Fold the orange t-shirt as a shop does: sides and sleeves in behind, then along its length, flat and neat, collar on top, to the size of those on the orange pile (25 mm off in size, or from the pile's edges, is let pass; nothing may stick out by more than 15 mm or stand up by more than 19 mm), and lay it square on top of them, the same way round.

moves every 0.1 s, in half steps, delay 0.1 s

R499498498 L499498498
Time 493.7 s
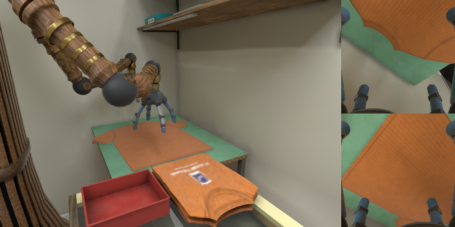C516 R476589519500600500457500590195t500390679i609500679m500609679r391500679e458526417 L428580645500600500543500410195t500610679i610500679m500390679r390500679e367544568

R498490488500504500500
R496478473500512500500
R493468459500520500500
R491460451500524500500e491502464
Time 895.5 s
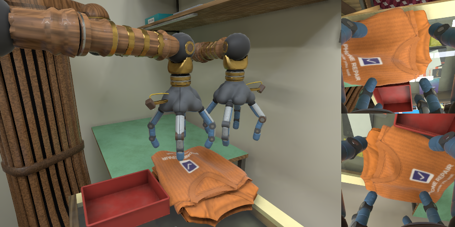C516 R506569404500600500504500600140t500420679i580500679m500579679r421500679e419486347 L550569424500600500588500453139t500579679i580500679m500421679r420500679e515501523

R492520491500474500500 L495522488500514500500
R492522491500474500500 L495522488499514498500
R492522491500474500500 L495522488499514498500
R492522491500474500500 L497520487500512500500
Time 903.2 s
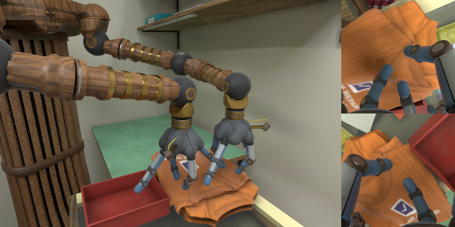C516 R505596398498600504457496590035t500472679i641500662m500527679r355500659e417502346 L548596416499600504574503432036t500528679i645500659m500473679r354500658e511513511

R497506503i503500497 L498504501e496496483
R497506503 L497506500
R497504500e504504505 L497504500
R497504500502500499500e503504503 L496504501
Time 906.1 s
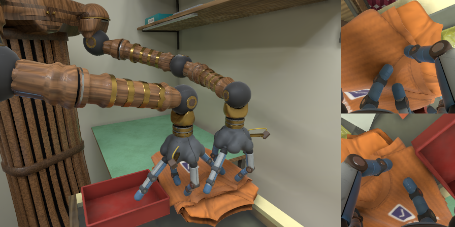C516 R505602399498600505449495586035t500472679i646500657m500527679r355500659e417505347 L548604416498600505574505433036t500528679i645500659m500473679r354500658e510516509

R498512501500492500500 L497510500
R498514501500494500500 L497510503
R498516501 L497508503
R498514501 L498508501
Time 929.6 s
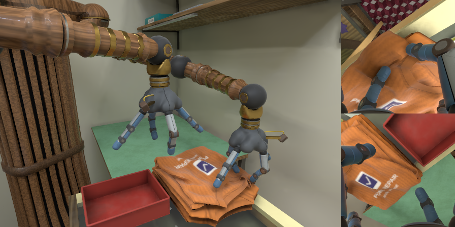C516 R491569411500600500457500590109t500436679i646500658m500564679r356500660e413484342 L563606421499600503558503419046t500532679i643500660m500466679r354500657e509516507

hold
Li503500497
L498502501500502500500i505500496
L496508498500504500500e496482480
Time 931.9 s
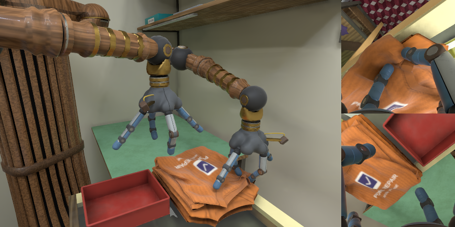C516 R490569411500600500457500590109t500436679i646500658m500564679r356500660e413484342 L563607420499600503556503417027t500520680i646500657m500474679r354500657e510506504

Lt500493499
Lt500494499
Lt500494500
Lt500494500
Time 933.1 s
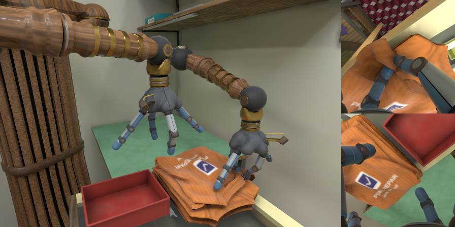C516 R490569411500600500457500590109t500436679i646500658m500564679r356500660e413484342 L563608420499600503556503417002t500500676i640500663m500478677r360500663e510506504

Li492500506r508500506
Lt500489493i492500506r508500506
L497498503i492500505r508500505
L497496500500498500500i492500505r508500505
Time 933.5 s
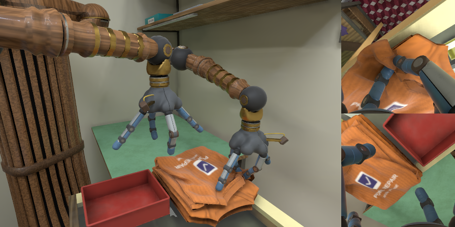C516 R490569411500600500457500590109t500436679i646500658m500564679r356500660e413484342 L563607420499600503556503417002t500500676i632500669m500478677r368500669e510506504

L497492500500496500500i492500505r508500505
L497488500500494500500i492500505r508500505
L497486497500494500500i492500504r508500504
L498488494500492500500
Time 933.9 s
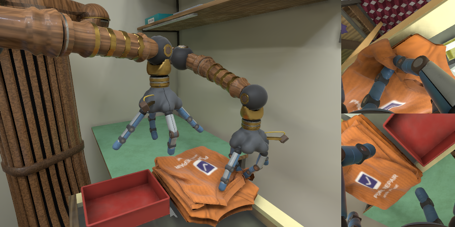C516 R491569411500600500457500590109t500436679i646500658m500564679r356500660e413484342 L563606420499600503559503420002t500500676i622500675m500479677r378500675e510505504

L499490493500492500500i496500502r504500502
L499492493500494500500i496500502r504500502
L498496491499494498500
L500496490499494498500
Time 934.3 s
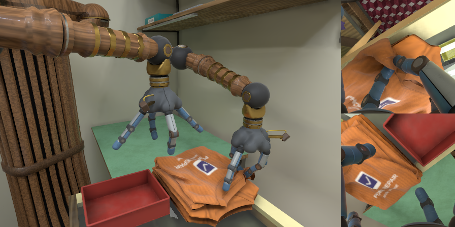C516 R490569411500600500457500590109t500436679i646500658m500564679r356500660e413484342 L564604417499600503564503423002t500500676i616500677m500479677r384500677e510505501

L501496489500494500500i499500500r501500500
L503496487500494500500
L501496486500494500500
L501496486499494498500
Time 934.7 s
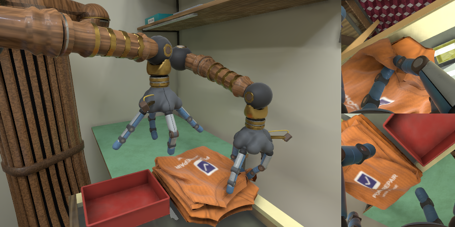C516 R490569411500600500457500590109t500436679i646500658m500564679r356500660e413484342 L565604415498600503567503426002t500500676i615500677m500479677r385500677e508506496

L501496486499494498500
L501496486
L501496486502496499500
L501498486502496499500
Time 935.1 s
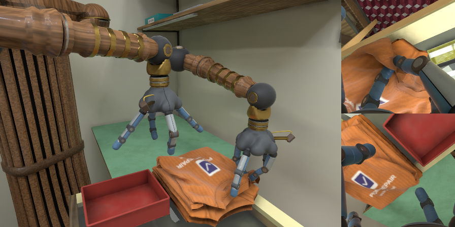C516 R490569411500600500457500590109t500436679i646500658m500564679r356500660e413484342 L566604411498600503570503428002t500500676i615500677m501479677r385500677e505507491

L500498490499496498500
hold
hold
L498496504
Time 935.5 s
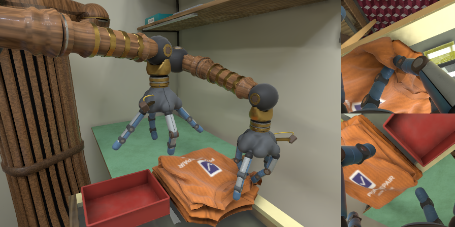C516 R490569411500600500457500590109t500436679i646500658m500564679r356500660e413484342 L566604409499600503571503430002t500500676i615500677m501479677r385500677e504507488

hold
hold
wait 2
R501504504t500497500m500503500
R505510506t500492500m500508500
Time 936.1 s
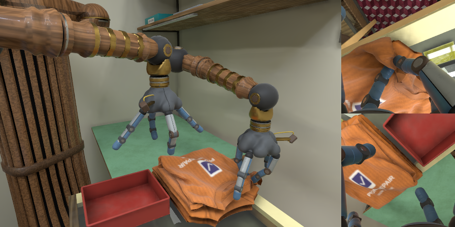C516 R491569411500600500457500590110t500435679i646500658m500565679r356500660e414485342 L566604409499600503571503430002t500500676i615500677m501479677r385500677e504507488

R506514508t500487500m500513500
R505514506t500484500m500517500
R505514506t500483500m500518500
R508516506t500482500m500518500e516510513
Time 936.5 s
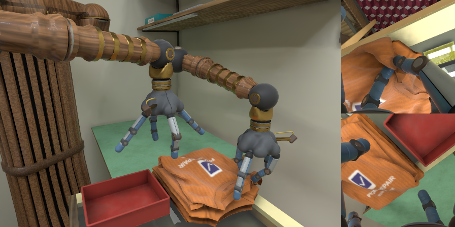C516 R492572413500600500457500590146t500417679i646500658m500583679r356500660e415487344 L566604409499600503571503430002t500500676i615500677m501479677r385500677e504507488

R509516508t500483500m500518500e516508513
R510516510t500486500m500518499
R509518511t500486499m500515499
R509520508t500490500
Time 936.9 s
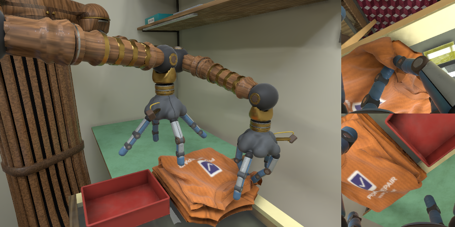C516 R495576414500600500457500590185t500398679i646500658m500603679r356500660e418489346 L566604409499600503571503430002t500500676i615500677m501479677r385500677e504507488

R511520507t500495500
R510518510t500498500m500501500
R512518511
R512520511
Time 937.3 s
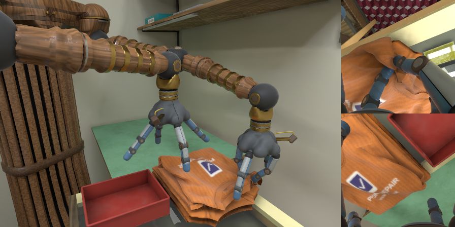C516 R497581416500600500457500590195t500390679i646500658m500610678r356500660e421492348 L566604409499600503571503430002t500500676i615500677m501479677r385500677e504507488

R512520511
R513520510
R513518510e517512517
R512520511500500500500e518510519
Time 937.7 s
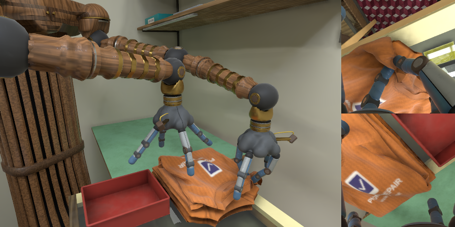C516 R501585418500600500457500590195t500390679i646500658m500610678r356500660e424495351 L566604409499600503571503430002t500500676i615500677m501479677r385500677e504507488

R515518511
R516518513
R517516512
R517516514
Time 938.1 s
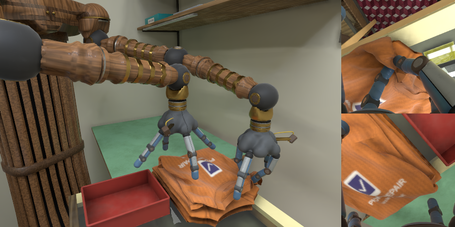C516 R504590420499600500457500590195t500390679i646500658m500610678r356500660e427497355 L566604409499600503571503430002t500500676i615500677m501479677r385500677e504507488

R517516512
R515518511
R513518510
R511516507
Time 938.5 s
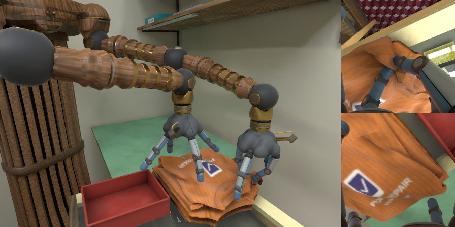C516 R508594423499600500457500590195t500390679i646500658m500610678r356500660e430500359 L566604409499600503571503430002t500500676i615500677m501479677r385500677e504507488

R507516505
R505516506502500499500
R504518505
R500518503500500500500e506512511
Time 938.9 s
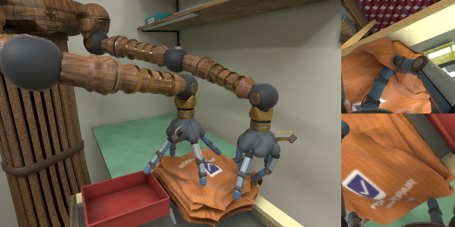C516 R511598423500600501457499590195t500390679i646500658m500610678r356500660e431503360 L566604409499600503571503430002t500500676i615500677m501479677r385500677e504507488

R500516503e505508509
R501516502e505510509
R500516500
R498514501
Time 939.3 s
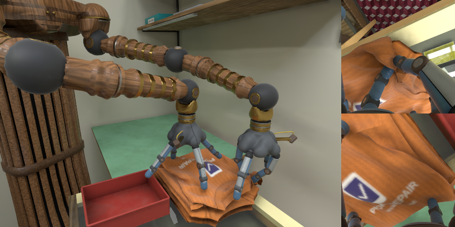C516 R511602424499600501457499590195t500390679i646500658m500610678r356500660e432504362 L566604409499600503571503430002t500500676i615500677m501479677r385500677e504507488

hold
hold
R497498500
hold
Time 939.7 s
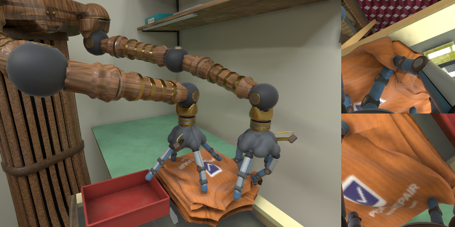C516 R511604424499600501457499590195t500390679i646500658m500610678r356500660e432505362 L566604409499600503571503430002t500500676i615500677m501479677r385500677e504507488

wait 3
R498502501
R498506501
R497508500
R497508500
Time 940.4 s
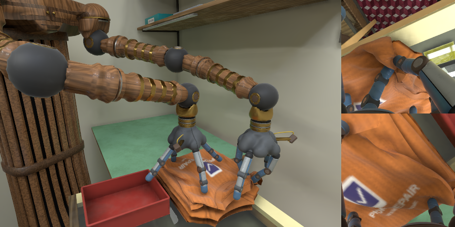C516 R511605424499600501457499590195t500390679i646500658m500610678r356500660e432506362 L566604409499600503571503430002t500500676i615500677m501479677r385500677e504507488

R497508500
R497508503
hold
R497500500500500500500t500501500
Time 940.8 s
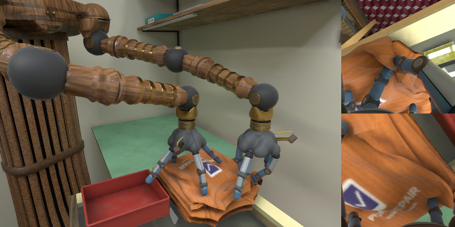C516 R511607424499600501457499590195t500390679i646500658m500610678r356500660e432507362 L566604409499600503571503430002t500500676i615500677m501479677r385500677e504507488

hold
Rm500500501
hold
hold
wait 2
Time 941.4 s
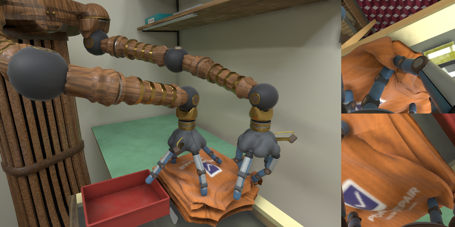C516 R511607424499600501457499590195t500390679i646500658m500610679r356500660e431507362 L566604409499600503571503430002t500500676i615500677m501479677r385500677e504507488

R498502501
R498506501t500500501
Rm499500500
Rt500501501
hold
Rt500501500m500499500
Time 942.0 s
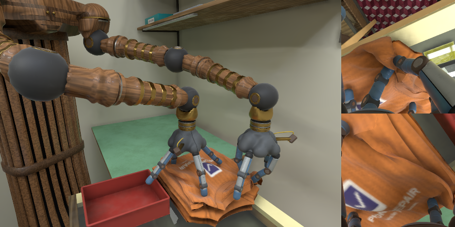C516 R511607424499600501457499590195t500390679i646500658m500610679r356500660e432508362 L566604409499600503571503430002t500500676i615500677m501479677r385500677e504507488

hold
R496502501 L493498501
R493502501500502500500m500499500 L491498502
R490502500t500501500 L488498505
R490502500500502500500 L487498503
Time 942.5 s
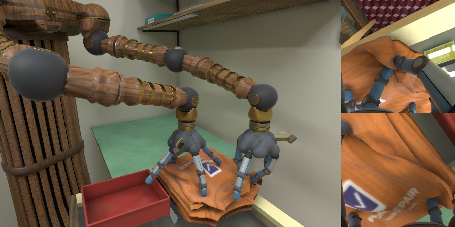C516 R510607424500600501458499591195t500390679i646500658m499609679r356500660e431508362 L565604409499600503571503430002t500500676i615500677m501479677r385500677e505507489

R488502502 L486498501
R487502500500502500500 L484498503
R487502500500504500500 L485498504
R486502501t500502501m502500500 L485498504
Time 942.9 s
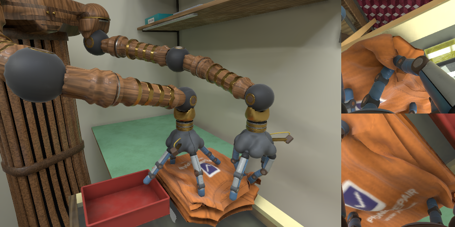C516 R509607424500600501460499591195t500390678i646500658m499609679r356500660e430508361 L563604410499600503571502430002t500500676i615500677m501479677r385500677e506507492

R486502501500502500500 L484500503
R486502501500502500500m502501500 L484500503
R487502500m502501500e500502500 L486500501501500502500
R487502500500504503500m502500500e503500503 L486498501e493498485
